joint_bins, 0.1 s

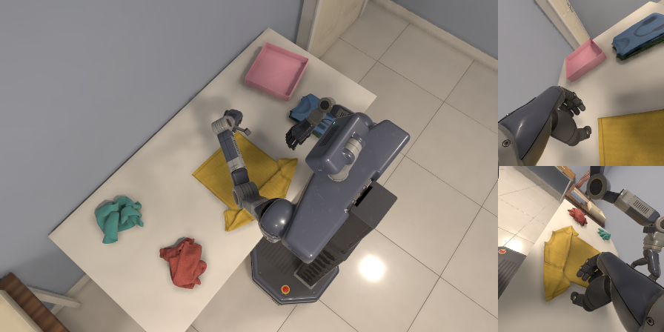R joints -69 -51 71 107 94 -76 -81, 293 -244 138, 3 17 -98, 21 96 17, 31, tips 15 24 125, 21 70 125, 4 70 126, -12 70 121, -28 73 109. L joints -21 46 -10 51 35 -65 -44, 566 -130 143, 3 -7 -100, -37 93 -8, 32, tips 15 -23 124, 21 -70 125, 4 -70 125, -12 -70 121, -28 -72 110. Torso joints 671. Base. Camera -60 551 1747, 25 -32 -91, -75 -66 2

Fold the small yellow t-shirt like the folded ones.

128 128 128 127 129 127 126 83 128 128 128 128 128 128 128 128 128 128 128 128 128 128 128 127 129 127 126 128 129 126 84 128 128 128 128 128 128 128 128 128 128 128 128 128 128 128 128 128 128 128
